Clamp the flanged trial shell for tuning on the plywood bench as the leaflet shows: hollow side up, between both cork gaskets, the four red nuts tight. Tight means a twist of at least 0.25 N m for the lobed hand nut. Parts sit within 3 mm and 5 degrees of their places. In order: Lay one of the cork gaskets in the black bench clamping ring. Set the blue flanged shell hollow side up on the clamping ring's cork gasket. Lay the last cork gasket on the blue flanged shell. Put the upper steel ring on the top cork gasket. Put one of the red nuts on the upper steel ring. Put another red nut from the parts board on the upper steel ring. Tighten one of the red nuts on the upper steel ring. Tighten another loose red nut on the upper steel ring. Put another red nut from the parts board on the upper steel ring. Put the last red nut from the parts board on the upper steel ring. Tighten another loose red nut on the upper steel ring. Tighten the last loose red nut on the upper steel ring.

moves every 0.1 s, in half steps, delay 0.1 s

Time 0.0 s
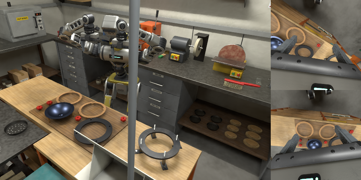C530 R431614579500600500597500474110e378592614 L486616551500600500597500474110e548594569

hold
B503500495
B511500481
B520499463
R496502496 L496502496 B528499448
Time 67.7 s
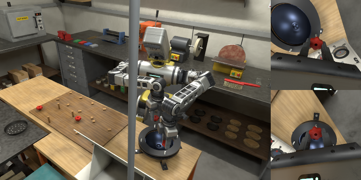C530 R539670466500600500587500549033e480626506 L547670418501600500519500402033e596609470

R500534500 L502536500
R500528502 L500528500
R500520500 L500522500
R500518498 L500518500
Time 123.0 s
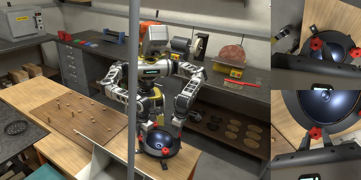C530 R519679438500600500560500420033e470634490 L567680447500600500437500422033e602621509

R504504496500612500500 L500504498500612500500
R504504496500612500500 L500504498502614500500
R504504496500612500500 L500504498502614500500
R506504494500614500500 L500504498500612500500
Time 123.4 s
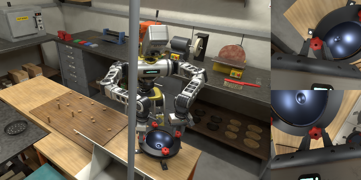C530 R518680438500600500480500402033e470634490 L567680447500600500400500496033e603623509

R506504494500614500500 L500504498500612498500
R504504494500612500500 L498504498502612498500
R503504492500612500500 L498504498502612498500
R503504492500614500500 L498504498500612498500
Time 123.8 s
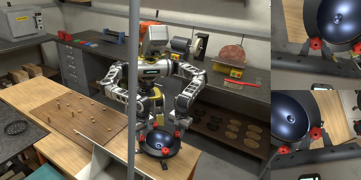C530 R519680438500600500413500450033e470634490 L567680447500600500431500572033e604624509

R503504492500614500500 L498504498500612498500e498502498
R501504492500612500500 L498504498500612498500
R501504492500612500500 L498504498500612498500
R499504492500614500500 L498504500500612498500
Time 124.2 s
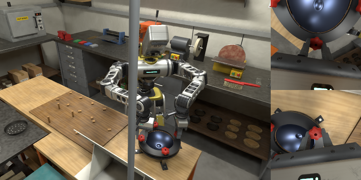C530 R519680438500600500405500532033e470634490 L567680446500600500509500600033e604626509

R499504492500614500500 L498504500500612498500
R499504492500614500500 L498504500500612498500
R497504492500614500500 L498504500500612498500
R497504492500614500500 L498504500500612498500
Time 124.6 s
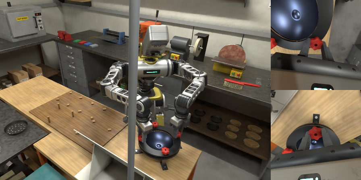C530 R519680438500600500462500592033e471635490 L567680446500600500581500559033e604627508

R498504494500614500500 L500504500500612498500
R498504494500606500500e504494498 L500504500500604498500
R498504496500566500500 L500504500500564498500
R498504496500524500514 L500504500500522498514
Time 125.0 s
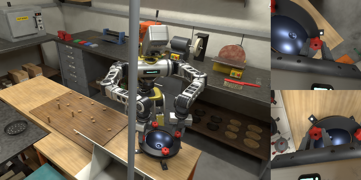C530 R519680438500600500542500591033e471634490 L567680446500600500598500481033e604628508

R498504496500504500513 L500504500500504498513
hold
hold
R500498502500492500500 L500498500500490500500
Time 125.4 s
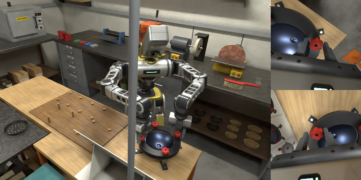C530 R519680437500600500551500586046e471634490 L567681446501600500596499471046e604628508

R500500500500452500500 L500500500500450500500
R500500500500410500500 L500500500498408500500
R500500500500390500500 L500500500498390500500e500488502
R500500500500386500500 L500500500500386500500
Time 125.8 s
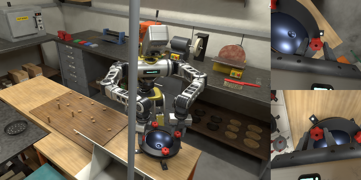C530 R519680437500600500518500598046e471634490 L567680446501600500600499507046e604628508

R500500500500386500500 L500498500500386500500
R502500500500384500500 L500500500498386500500
R502500500500384500500 L500500500498386500500
R500500500500386500500 L500500500500386502500
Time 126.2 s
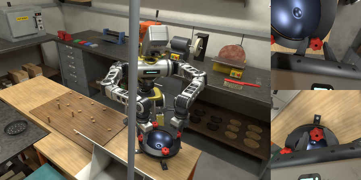C530 R519680437500600500436500577046e471634490 L567680446501600500559500581046e604626508

R498500500500386500500 L500500500500386502500
R500500500500386500500 L500500500500386500500
R500500500500386498500 L500500500498386500500
R500500500500386498500 L500500500498386500500
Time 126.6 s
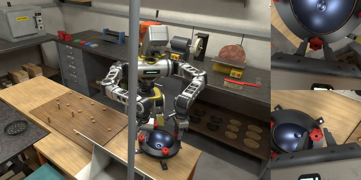C530 R519680437500600501400500501046e471634490 L567680446500600500476500597046e603625509

R500500500500386500500 L500500500500384500500e494488500
R500500500498386500500 L500500500500384500500
R500500500500386498500 L500500500500386500500
R500500500500386500500 L500500500500386500500
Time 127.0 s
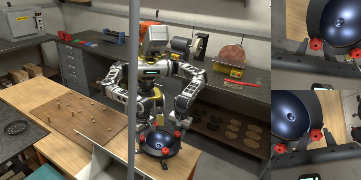C530 R519680437500600500435500424046e471634490 L567680446500600500410500544046e603623509

R500502500500384500500 L500500500500386500500
R500500500500384500500 L500500500500386500500
R500500500500386500500 L500500500500386500500
R500500500500386500500 L500500500498386500500
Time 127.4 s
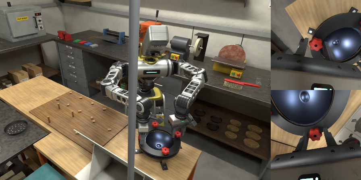C530 R519680437500600500517500402046e471634490 L567680446500600500409500459046e602622509

R500500500500386500500 L500500500498386500500
R500500500500386500500 L500500500500386500500
R500500498500386500500 L498500500500386500500e488486501
R498500498500394500500 L500500500500394500500
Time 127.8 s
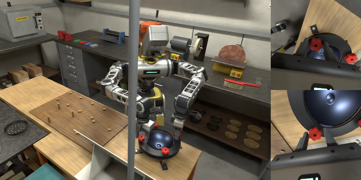C530 R519680437500600500586500450046e471634490 L567680446500600500472500404046e602620509

R500500500500434500500 L500500500500434500500
R500500500502478500460 L500500500500476500460
R500500500502496500460 L500500500500496500460
R500500502500500500463 L500500500500502500467
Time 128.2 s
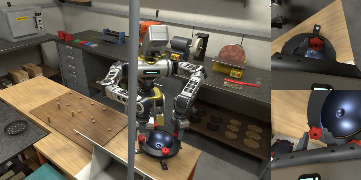C530 R519680437500600500600500498037e471634490 L567680446501600500524500403033e601618510

hold
hold
hold
R502500500500548500500 L500500500500548500500
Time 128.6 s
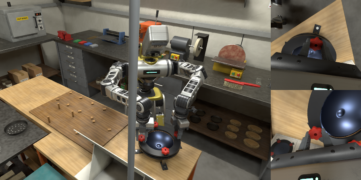C530 R519680437500600500600500499033e471634490 L567680446501600500523500403033e601618510

R502500500500598500500 L500500500500596500500
R502500500500614500500 L500500500502612500500
R502500500500614500500 L500500500502614500500
R504500500500616500500 L500500500502616500500
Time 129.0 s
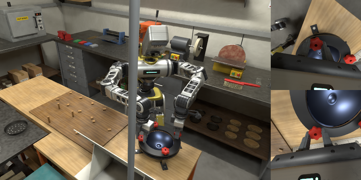C530 R518680437500600500577500436033e471634490 L567680447500600500457500410033e602620510

R506500500500616500500 L500500498502616500500
R506500498500616500500 L500500498502614498500
R506500498500616500500 L500500498502614498500
R508500495500614500500 L500500498502616498500
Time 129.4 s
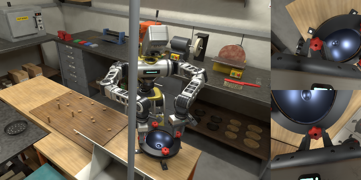C530 R518680438500600500500500400033e470635490 L567680447500600500403500476033e603622509

R508500493500614500500 L500500498500616498500
R508500493500616500500 L500500498500614498500
R505500492500616500500 L498500498500614498500
R505500490498616500500 L498500498500614498500e496498498
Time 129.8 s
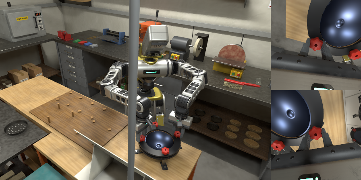C530 R518680438500600501424501435033e470635490 L567680447500600500419500559033e604624509

R505500490498618500500 L498500498500616498500
R503500490498616500500 L498500498500616498500
R503500488498616502500 L498500498500614498500
R501500488498616502500 L498500498500614498500
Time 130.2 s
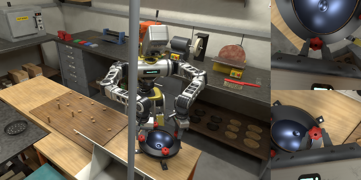C530 R519680439501600501401500517033e470635490 L567680447500600500493500600033e604625509

R499500488498616502500 L498500500500616498500
R499500488498618502500 L498500500500616498500
R497500490498618502500 L498500500500616498500
R495500490500616504500 L498500500500614498500
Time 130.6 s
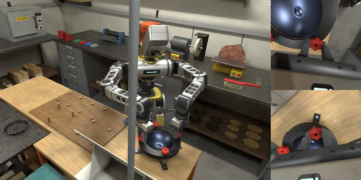C530 R520680438501600501450500587033e470635490 L567680446500600500572500569033e604627508

R495500492500616504500 L500500500500614500500
R495500492500616502500 L500500500500616500500
R496500494500608502500 L500500500500608498500
R496500496500568502500 L500500500500566500500
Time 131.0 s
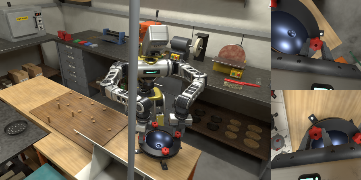C530 R520680438501600500533500594033e470635490 L567681446500600500599500490033e604628508

R496500496500526502514 L500500500500522500515
R496500498502506502513 L500500500500504500513
R498500498502500502500
hold
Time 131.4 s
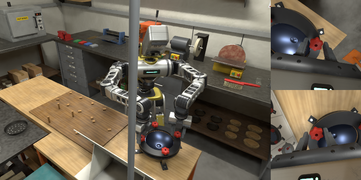C530 R519681437500600500552499586046e471635490 L567681446500600500595500470046e604628508

R500500500500492500500 L500500500500490500500
R498500500500452500500 L500500500500450500500
R500500500500408500500 L500500500500408500500
R500500500500390500500 L500500500498390500500e500488500
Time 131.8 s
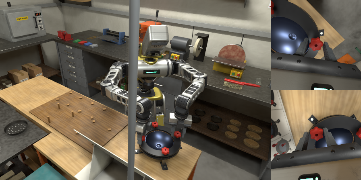C530 R519681437500600501528499596046e471635490 L567681446500600500600500496046e604628508

R500500500500386500500 L500500500498386500500
R500500500500386498500 L500500500500386500500
R500500500500386498500 L500500500500386500500
R500500500498386500500 L500498500500386500500
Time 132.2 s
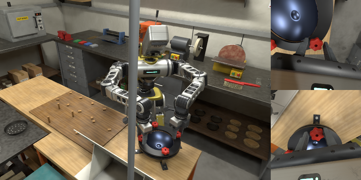C530 R519681437500600501445500584046e471635490 L567681446500600500568500574046e604627508

R500500500498384500500 L500498500500386500500
R500498500500384500500 L500500500500386500500
R500500500500386500500 L500502500498386500500
R500500500500386500500 L500500500498386500500
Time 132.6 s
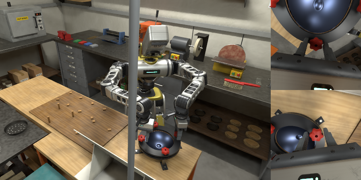C530 R519680437500600500401500511046e471635490 L567680446501600500487500599046e603626508

R500500500500386500500 L500500500500384500500
R500500500500386498500 L500500500500384500500e496490502
R500500500500386498500 L500500500500386500500
R500500500500386500500 L500500500498386500500
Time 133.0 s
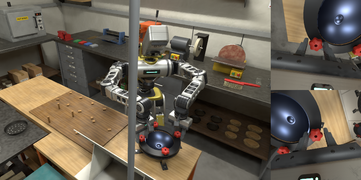C530 R519680437500600500427500431046e471635490 L567681446501600500416500554046e603624509

R500500500500386500500 L500500500498386500500
R500500500500386500500 L500500500500386500500
R500500500500386500500 L498500500500386500500
R500500500500386500500 L500500500500386500500e494486502
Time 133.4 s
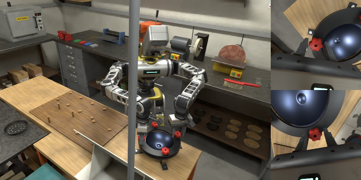C530 R519680437500600500506500400046e471635490 L567681446500600500405500470046e603623509

R500500500500386500500 L500500500500386500500
R500500500500384500500 L500500500500386500500
R500500498500384500500 L500500500498386500500
R500500500500386498500 L500498500498386500500
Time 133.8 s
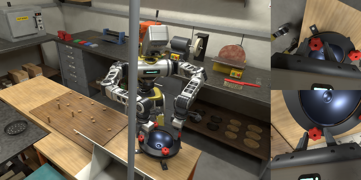C530 R519681437500600500580500441046e471635490 L567681446500600500461500408046e602621509

R500500500500394498500 L500500500500394500500
R498500500500434500500 L500500500500434500500
R500500500500478502460 L500500500500476500460
R500500500500498500460 L500500500500496500460
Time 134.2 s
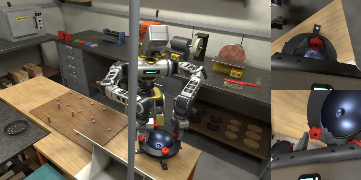C530 R519680437500600500600500498046e471635490 L567681446501600500522499403043e601619510

R500500500500500500466 L500500500500500500467
hold
hold
hold
R502500500500548500500 L500500500500550500500
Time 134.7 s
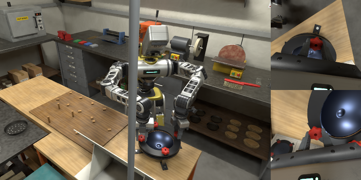C530 R519680437500600500600500498033e471635490 L567680446501600500523500403033e601619510

R502500500500598500500 L500500500500598500500
R502500500500614500500 L500500500502612500500
R502500500500614500500 L500500500502614500500
R504500500500614500500 L500500498502616500500
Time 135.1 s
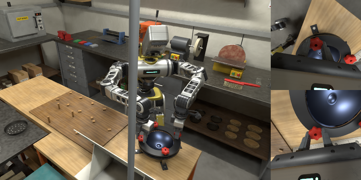C530 R519680437500600500576500435033e471635490 L567681447500600500456500410033e602620509

R504500498500616500500 L500500498502614500500
R506500498500616500500 L500500498502614498500
R506500498500614500500 L500500498502614498500
R506500496500614500500 L500500498502614498500
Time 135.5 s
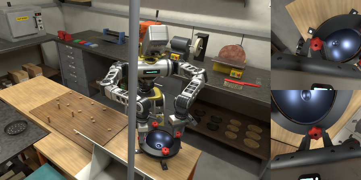C530 R518681438500600500500500400033e470635490 L567681447500600500403500476033e603623509

R506500494500616500500 L500500498502616498500
R506500494500616500500 L500500498500616498500
R505500492500616500500 L500500498500614498500e498498500
R505500492500616500500 L498500498500614498500
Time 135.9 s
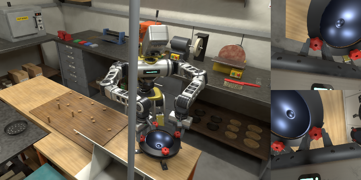C530 R519681438500600501423500436033e470635490 L567681447500600500419500559033e604625509

R503500490498616500500e508492497 L498500498500616498500
R503500490498616500500 L498500498500616498500
R501500490498616500500 L498500498500614498500
R501500490498616502500 L498500498500614498500
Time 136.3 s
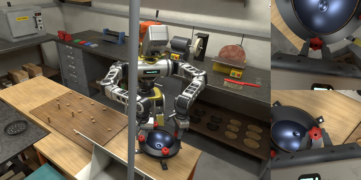C530 R519681438500600501402500518033e470635490 L567681447500600500493500600033e604625509

R499500490498616502500 L498500500500616498500
R499500490498616502500 L498500500500616498500
R497500490500616502500 L498500500500614498500
R497500492500616502500 L498500500500614498500
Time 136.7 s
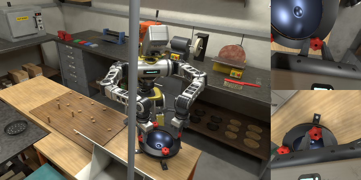C530 R520681438501600500450500587033e470635490 L567681446500600500572500569033e604627508

R495500492500616502500 L498500500500616498500
R496500494502616502500 L500500500500616498500
R496500494502608502500 L500500500500606500500
R496500496502566502500 L500500500500566500500
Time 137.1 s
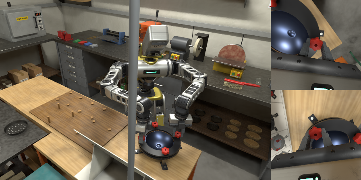C530 R520681438501600500534500594033e470635490 L567681446500600500600500490033e604628508

R496500496502524502514 L500500500500524500514
R496500496502506502513 L500500500500504500513
hold
R500500502
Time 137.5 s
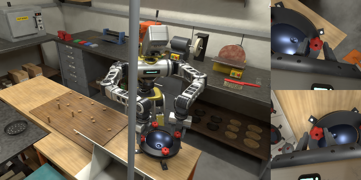C530 R519681437500600500552500585046e471635490 L567681446500600500596500471046e604629508

R500500502500490500500 L500500500500490500500
R500500500500450500500 L500500500500450500500
R500500500500408500500 L500500500498408498500
R500500500500390500500 L500500500498390498500e498490500
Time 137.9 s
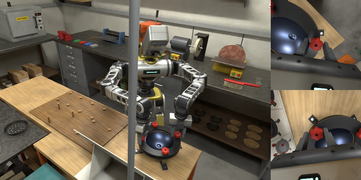C530 R519681437500600500528500596046e471635490 L567681446500600500600500497046e604628508

R500500500500386500500 L500500500500386500500
R500500500500386500500 L500500500500386502500
R500500500500386500500 L500500500498386500500
R500500500500386500500 L500500500498386500500
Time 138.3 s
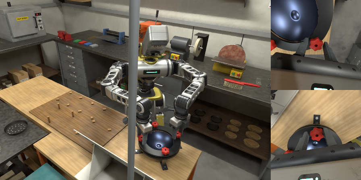C530 R519681437500600500445500584046e471635490 L567681446501600500567500574046e604627508

R500500500500386500500 L500500500500386500500
R500500500500386498500 L500500500500386500500
R500500500500386498500 L500500500498386500500e498488500
R500500500500386500500 L500500500498386500500
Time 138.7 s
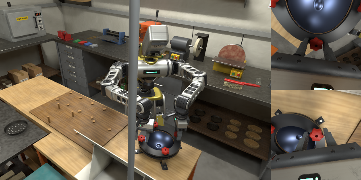C530 R519681437500600500401500512046e471635490 L567681446501600500487500599046e603626508

R500500500500384500500 L500500500500386500500
R500500500500384500500 L500500500500386500500
R500500500500386498500 L500500500498384500500
R500500500500386498500 L498498500498384500500
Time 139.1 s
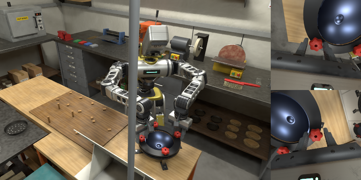C530 R519681437500600501428500431046e471635490 L567681446501600500416501554046e603624509

R500500500500386500500 L500500500500386500500
R500500500500386500500 L500500500500386500500
R500500500500386500500 L500500500498386500500
R500500500500386498500 L500500500498386500500e496486502
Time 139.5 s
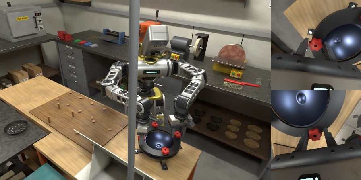C530 R519681437500600501506501400046e471635490 L567681446501600500405501470046e603623509

R500500500500386498500 L500500500500386500500
R500500500500386500500 L500500500500386500500
R500500500500386500500 L502500500500386500500
R500500500500386500500 L500498500500386500500
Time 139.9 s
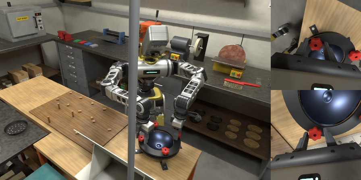C530 R519681437500600500580500440046e471635490 L567681446501600500462500408046e602621509

R500500500500394500500 L500500500498394500500
R500500500500434500500 L500500500498434500500
R500500500500476500460 L500500500500476500460
R500500500500496500460 L500500500502496500460
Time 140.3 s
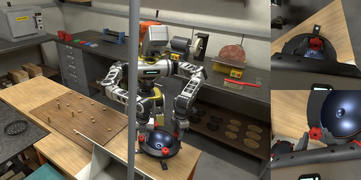C530 R519681437500600500600500498046e471635490 L567681446501600499523499403040e601619510

R500500500500500500460 L500500500500502500467
R502500500500500498490 L500500500500502500500
R502500500500500498490
R502500500500502500490
hold
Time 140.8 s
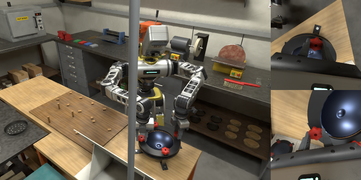C530 R519681437500600500600500499033e471635490 L567681446501600500523500403033e601619510

R502500500500500498500
hold
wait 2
R502500500500548500500 L500500500500548500500
R502500500500596500500 L500500500500596500500
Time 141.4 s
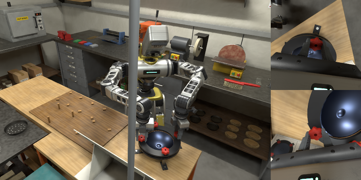C530 R519681437500600500600501494033e471635490 L567681446501600500518500402033e601619510

R502500500500614500500 L500500500502612500500
R502500500500616500500 L500500500502614500500
R504500498500616500500 L500500500502616500500
R504500498500616500500 L500500500502616500500
